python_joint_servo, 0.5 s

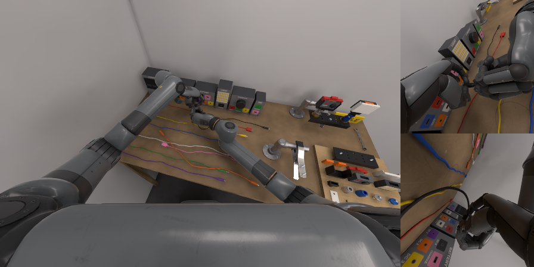R joints 10 24 -41 89 -52 8 -8, 593 18 916, 97 18 -15, -18 98 2, 0, tips 25 41 123, 25 58 122, 6 35 77, -12 33 68. L joints 38 25 -35 87 56 -65 -17, 626 30 903, -1 -5 -100, -52 85 -4, 0, tips 16 -44 106, 25 -63 109, 6 -45 64, -14 -43 56. Torso joints 700. Base. Head 0 58. Camera 119 0 1440, 53 0 -85, 0 -100 0
right.servo_j([0.180, 0.414, -0.715, 1.558, -0.909, 0.139, -0.142])
right.gripper.move(0.000)
right.move_thumb(0.025, 0.041, 0.123)
right.move_index(0.025, 0.058, 0.122)
right.move_middle(0.006, 0.035, 0.077)
right.move_ring(-0.012, 0.033, 0.068)
left.servo_j([0.669, 0.441, -0.613, 1.519, 0.980, -1.140, -0.303])
left.gripper.move(0.000)
left.move_thumb(0.016, -0.044, 0.106)
left.move_index(0.025, -0.063, 0.109)
left.move_middle(0.006, -0.045, 0.064)
left.move_ring(-0.014, -0.043, 0.056)
torso.move(0.700)
base.move(0.000, 0.000, 0.000)
head.move(-0.001, 1.014)

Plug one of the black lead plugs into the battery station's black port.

right.move_thumb(0.026, 0.068, 0.109)
right.move_index(0.024, 0.044, 0.116)
left.servo_j([0.669, 0.441, -0.614, 1.519, 0.979, -1.139, -0.302])
left.move_thumb(0.019, -0.053, 0.100)
left.move_index(0.024, -0.053, 0.104)
left.move_ring(-0.013, -0.043, 0.056)
